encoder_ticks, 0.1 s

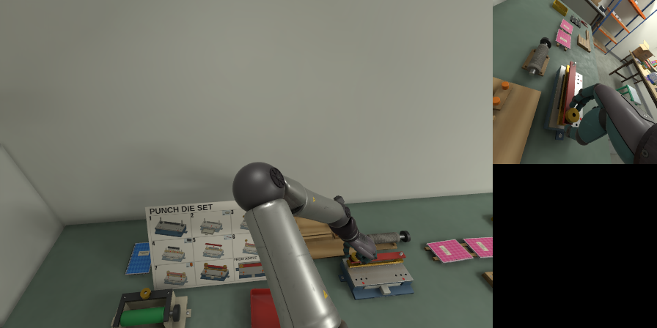R joints -17 60 -52 105 13 30 80, 434 -270 106, 0 1 -100, -30 -95 -1, 34, tips 15 23 124, 25 71 125, 7 72 125, -10 42 58, -22 41 52. Torso joints 766. Base. Camera 29 146 845, 79 -8 -61, -10 -100 0
1854,2728,1452,3243,2199,2393,2954,34,15,23,124,25,71,125,7,72,125,-10,42,58,-22,41,52,766,0,0,2048

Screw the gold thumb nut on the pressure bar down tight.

1968,2601,1580,3370,2054,2054,2676,36,15,21,124,24,72,125,7,73,125,-10,41,64,-21,40,58,766,0,0,2048
